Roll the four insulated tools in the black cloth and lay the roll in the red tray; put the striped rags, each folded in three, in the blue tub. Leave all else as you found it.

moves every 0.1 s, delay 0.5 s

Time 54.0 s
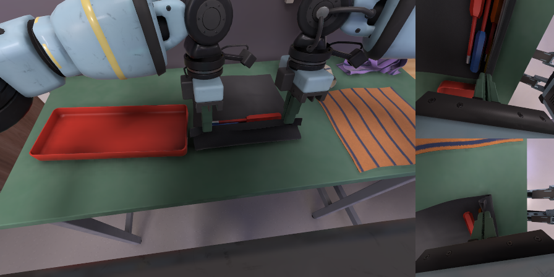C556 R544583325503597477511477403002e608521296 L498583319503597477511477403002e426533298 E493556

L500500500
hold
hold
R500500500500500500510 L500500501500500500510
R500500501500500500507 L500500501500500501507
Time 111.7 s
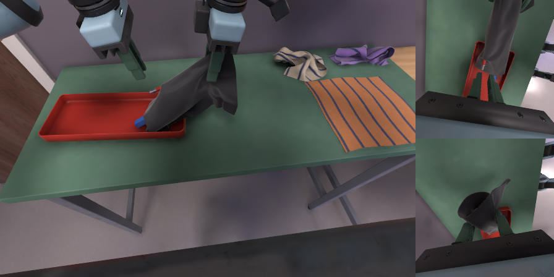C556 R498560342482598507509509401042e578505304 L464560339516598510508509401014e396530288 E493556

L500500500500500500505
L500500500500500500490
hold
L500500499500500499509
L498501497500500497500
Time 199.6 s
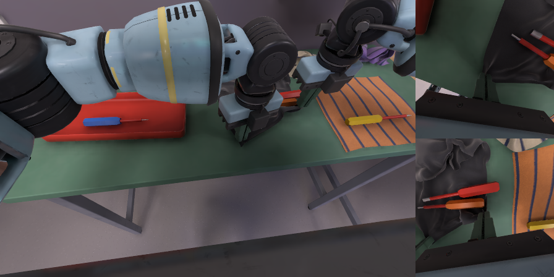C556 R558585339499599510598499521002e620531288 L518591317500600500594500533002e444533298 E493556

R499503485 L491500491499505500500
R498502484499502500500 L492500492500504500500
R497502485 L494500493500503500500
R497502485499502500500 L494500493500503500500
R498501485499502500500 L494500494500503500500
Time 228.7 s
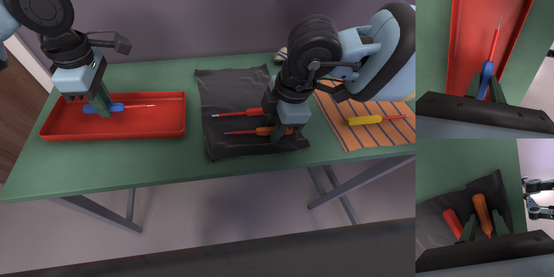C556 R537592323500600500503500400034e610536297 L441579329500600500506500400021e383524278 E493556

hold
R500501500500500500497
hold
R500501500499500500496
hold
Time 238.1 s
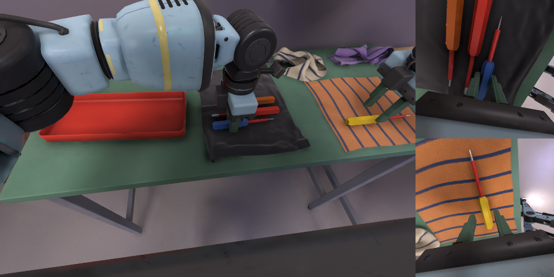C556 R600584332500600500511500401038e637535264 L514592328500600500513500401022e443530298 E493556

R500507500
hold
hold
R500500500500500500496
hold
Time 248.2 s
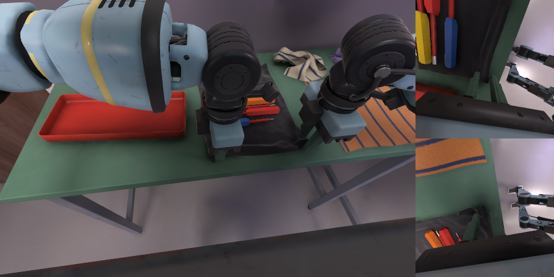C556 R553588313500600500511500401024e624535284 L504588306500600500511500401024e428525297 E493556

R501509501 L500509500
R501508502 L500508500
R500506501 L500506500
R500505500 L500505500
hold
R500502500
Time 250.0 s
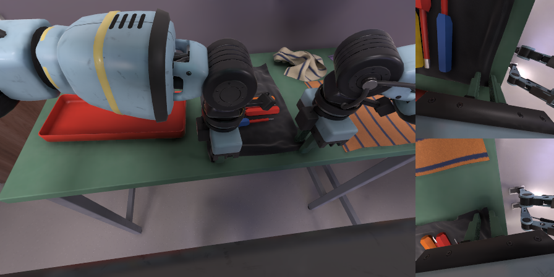C556 R553592314500600501511501401017e624537284 L504593306500600500511500401016e428528298 E493556

hold
hold
R501502499499500500494 L500502501500500500493
R501502499499500500494 L500502501500500500493
hold
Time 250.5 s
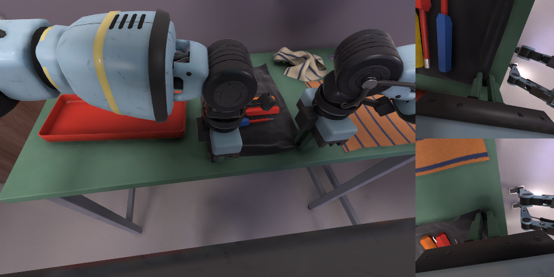C556 R553592314500600501511501401012e624537284 L504593306500600500511500401013e428528298 E493556

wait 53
R500499501 L499498501
R500495503 L499494503
R500489505 L499489505500500500495
R499484506501500500500e500497501 L499484506e499489499
R498484510e496490504 L498483510e498488499
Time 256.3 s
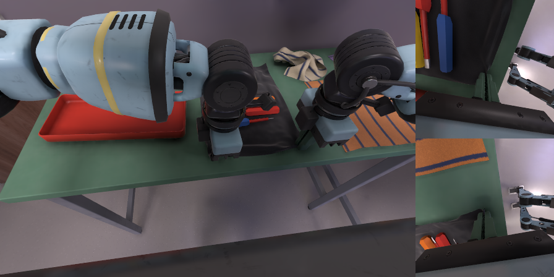C556 R553592314500600500511500401003e624537284 L504593306500600500511500401003e428528298 E493556

R498486513501500500500 L498485514501500500500
R498487516502500500500 L498488516502500500500
R498489517503500500500 L498489517503500500500
R498491517503500500500 L497491517503500501500
R498492517502500501500 L497492518503499501500
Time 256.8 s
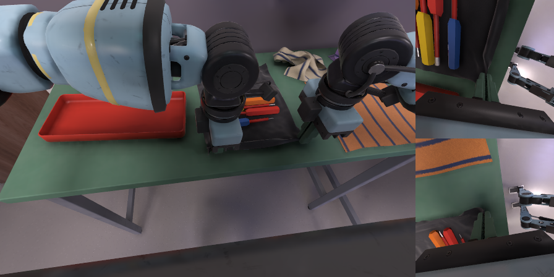C556 R553587316500600501511501401003e624536284 L504587308500600500511500401002e428525297 E493556

R498494519502500501500 L497494519503500500500
R498496519503500500500 L497496519503500500500
R497499519503500500500 L497499520
R497501520502500500500 L497501520502500500500
R498504520502500500500 L498504519502500500500e503499500
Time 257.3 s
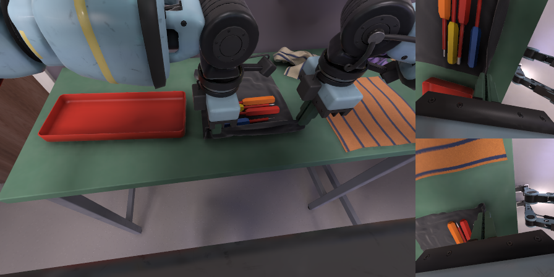C556 R552581325500600504511504401003e621532287 L502581317499600504511504401002e428522297 E493556

R498505518502500500500 L498505517502500501500e503501500
R499504514502500500500 L498504513502500501500e504503501
R499503509 L498503509e501501500
L499500505e501499500
R500500501
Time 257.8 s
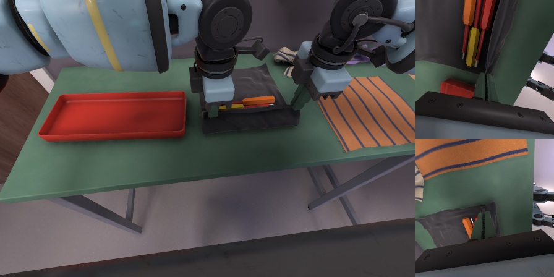C556 R551580335499600508511508401003e617532290 L501580328499600508511508401002e429522297 E493556

hold
L500500500
hold
R500500501 L500501502
R500501503 L499501504
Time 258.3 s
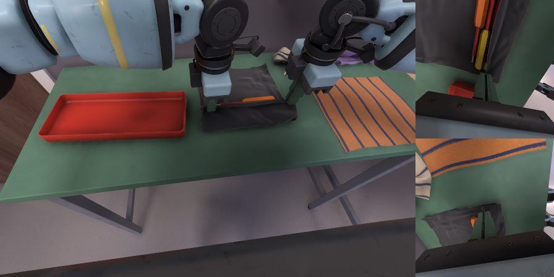C556 R550582341499599510511510401003e615533293 L501581333499599510511510401002e431522297 E493556

R499502506501500500500 L499502506501500500500
R499503508 L498503507
R499503508501500501500 L498503508502500500500
R499504509502500501500 L499503509
R499503509 L499503510
R499503509501500500500 L498503510501500501500
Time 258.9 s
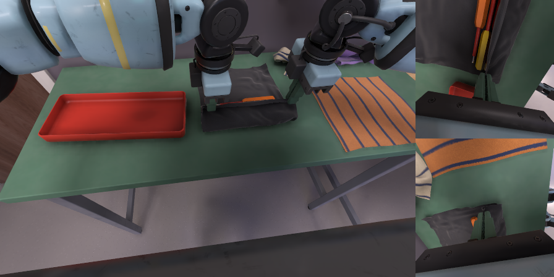C556 R550582341499599510511510401003e615533293 L500582334499599510511510401002e431523297 E493556

R498503510502500500500 L498503509502500501500
R499503510 L498503509502500500500
R499502509502500500500 L498503509502500500500
R499502509 L498503510
R499502509501500500500e497497502 L499503509502500501500
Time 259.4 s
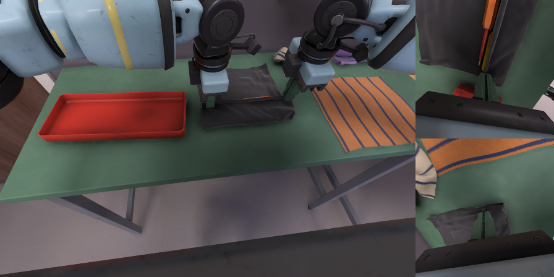C556 R549583346498599513511513401003e613534294 L500583339499599512511512401002e432524298 E493556

R499503509501500500500 L499502509
R499501507502500500500 L499501507
R500501504 L499501505501500500500
R500500502
hold
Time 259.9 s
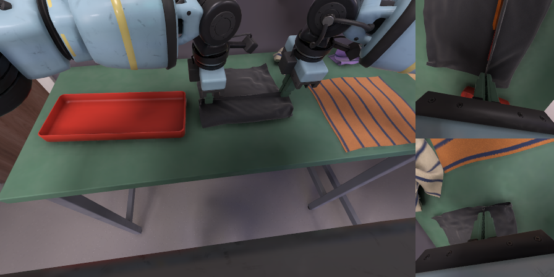C556 R549585351498599515511516402003e611534296 L499585344499599515511515402002e433526298 E493556

hold
R500501502 L499501501
R500502503 L499502503
R500504505 L499504505
R500505506 L499505506
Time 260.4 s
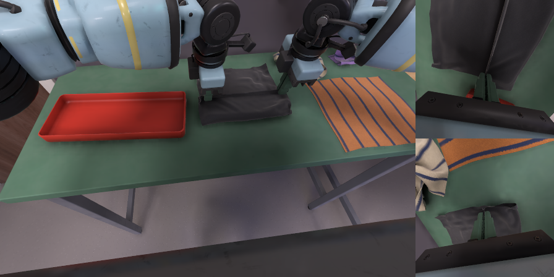C556 R548586354498599517511517402003e610534297 L499586347498598517511517402002e434526298 E493556

R499507505 L499507505
R499508504 L499508503
R500507502 L499507502
R501504501500500500513 L500504502500500500514
R501502500 L500502501
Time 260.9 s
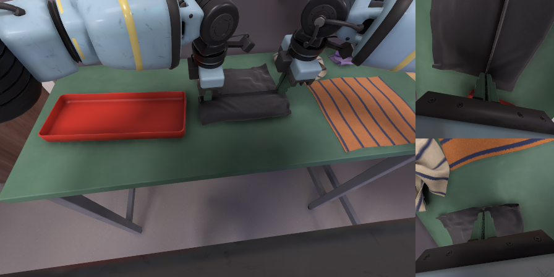C556 R548587356498599517511517402003e609534297 L499587349498598517511517402002e435527298 E493556

hold
hold
hold
hold
hold
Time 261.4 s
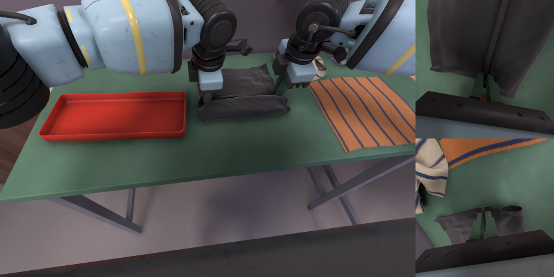C556 R548590357498599517511517402014e608536298 L498590350498599517511517402015e435529298 E493556

hold
R500499501 L500500501
R499497506503500500500 L499498506502500500500
R498494511505499500503 L499494511503499500503e503493499
R498488511507495500500 L498486511504495499503
R498483509509491499500 L498480509505490498500
R498483506509488497500 L499480507505487497500
R498486506508486496500 L499484507504487497500
R498490507507486495500 L498490507504486496500
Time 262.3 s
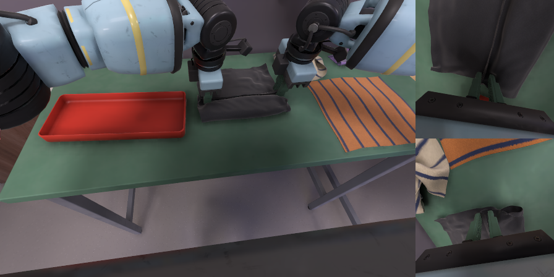C556 R548589358498598519511519402016e608536298 L498590351498598518511518402016e436529298 E493556

R498493507505486494503 L498494508504486495500
R498496507505486493500 L498496508504486495503
R498498507504486493500 L498497508504485495500
R499499508504486493500 L498498508504485495500
R499498508504486493500 L498499508504485494500
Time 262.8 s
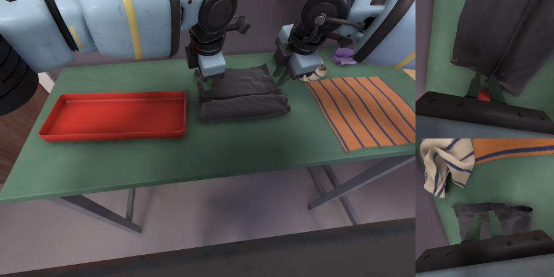C556 R547582363497595532528532410019e609533297 L498581356498597525529525407019e436524298 E493556

R499499508504486493500e498495501 L498499508504485494500e499497501
R498499508504486493500 L498499508504485494500
R498499508504486494500 L499499508504485494500
R498499507504486494500 L498500508503485494503
R499499508504486493500 L498499509504485495500
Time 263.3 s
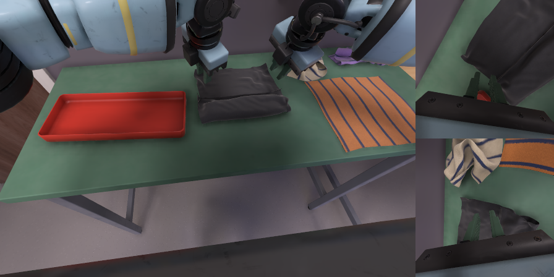C556 R546579366499592540555534424022e608532298 L497578360499595532555527421022e435524298 E493556

R499499508504486493503 L499499508504485495500
R499499508504486493500 L499499508504485494500
R498499507504486493500 L498499508504485494500
R498499507504486493500 L497499508504485495500
R498498508504486493500 L498499508504486495503
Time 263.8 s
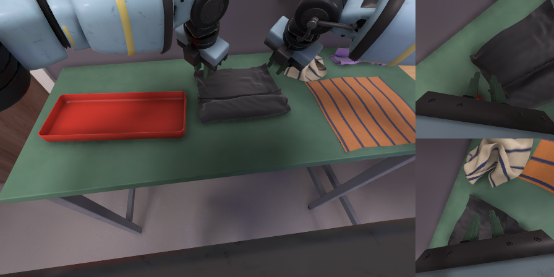C556 R545579371499588547577530444022e607531298 L496578365500593538578524442025e434524298 E493556

R499499508504486493500 L499499509504486494500e504498500
R498500509504486493500 L498500509504485494500
R499501510504486493500 L498501509504485494500
R498503511504486493500 L498504510504486494500
R498507514504486492500 L497508513504487494500
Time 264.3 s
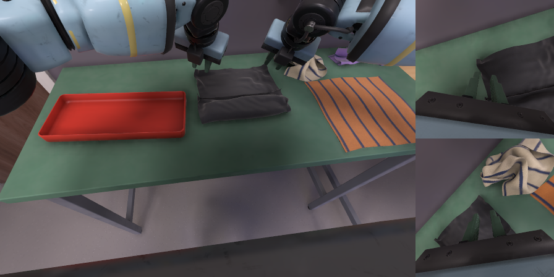C556 R545578375498585553592522469025e607531298 L495577369498590544593518468025e435525298 E493556

R497511517504487493500 L496513516504487494500
R497512515504491494500 L496514515504490496500
R497510511503494496500 L498511510503494497500
R498505506 L499505505
L499502501500499499500
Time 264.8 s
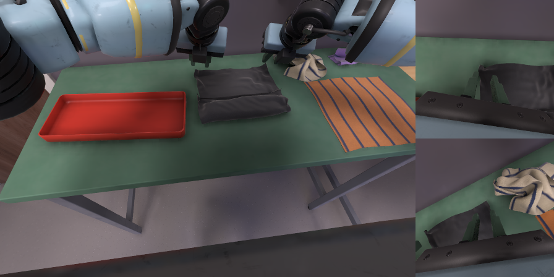C556 R544579380495581558599510495025e606531299 L494578374496587549600508495028e437526298 E493556

R500500500500500500500 L500500500
hold
L500500500
R500502500 L500502500
R500505500 L499505500
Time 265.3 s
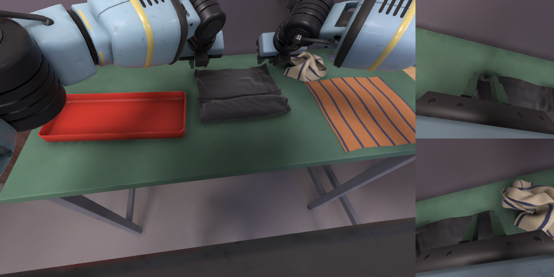C556 R543584387493579561599500511025e603533301 L493584381494585553599500511028e440530298 E493556

R500509499 L499509500
R501511499 L499511501500500500497
R501513500 L498512501500500500497
R501512500 L498512500
R500509500e500501500 L498510500
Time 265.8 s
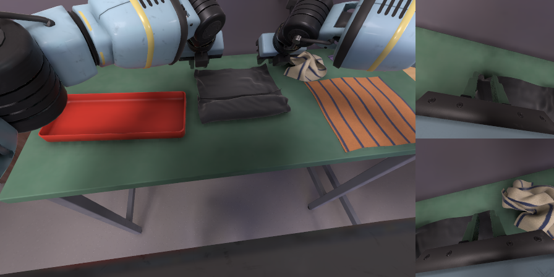C556 R543584387493579561599500511025e603534301 L493584381494585553599500511028e441531298 E493556

R500506500e500499500 L499506500e500501500
R500503500 L500502500e501498500
R500502500500500500497
R500502500500500500509
hold
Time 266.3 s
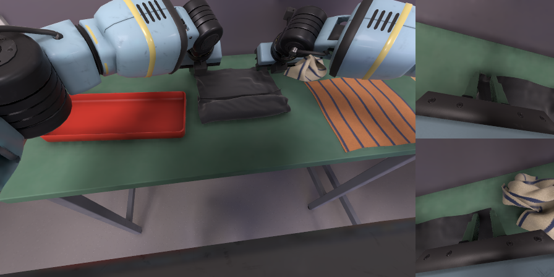C556 R543590387493579561599500511025e603536301 L492590381494585552599500511025e440534298 E493556

hold
hold
hold
R501502500499500500497 L500501500500500500496
hold
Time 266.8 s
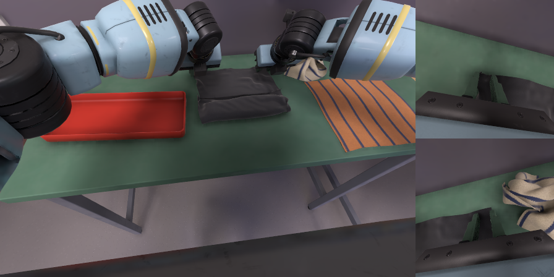C556 R543591387493578562599500511024e603536301 L492591381494585553599500511025e440534298 E493556

hold
R500502500500500500497
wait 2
R500502500499500500497 L500501501500500500496
hold
L500501500500500500497
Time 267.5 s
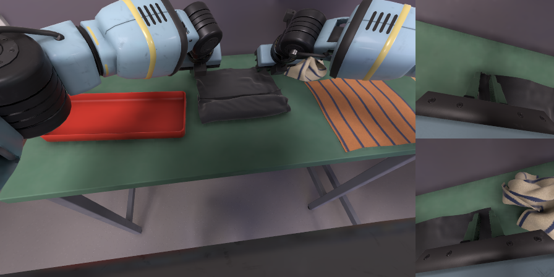C556 R543591387493579561599500511021e603536301 L492591381494585553599500511021e440534299 E493556

hold
hold
R499502500500500500497 L500501501500500500497
hold
R500502500500500500497
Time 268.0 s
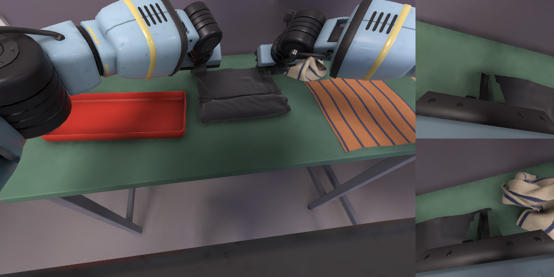C556 R543591387493579561599500511016e603536301 L492591381494585553599500511017e440534299 E493556

hold
L500501500
R500502500499500500495 L500501500500500500494
R500502500499500500495 L500501501500500500494
hold
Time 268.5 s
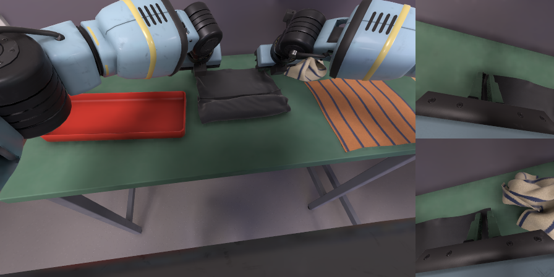C556 R543591387493578562599500511013e603536301 L492591381494585553599500511012e440534299 E493556

hold
hold
hold
hold
hold
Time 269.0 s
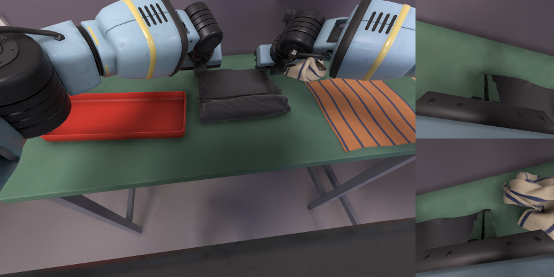C556 R543591387493579561599500512003e603536301 L492591381495585553599499511004e440534299 E493556

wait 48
R502499499 L498497499
R502494497 L498493498499500501500
R503486495498501499500 L499486496498500500500
R503479493 L500480493498499500500
R503477491497500499500 L499477490497499500500
R504478488497500499500 L500478488496500500500
R505480486496501499500 L501479486496500500500
R505481484496501499500 L501480484495500500500e495484498
R505482482495500499500 L501482482494500500500
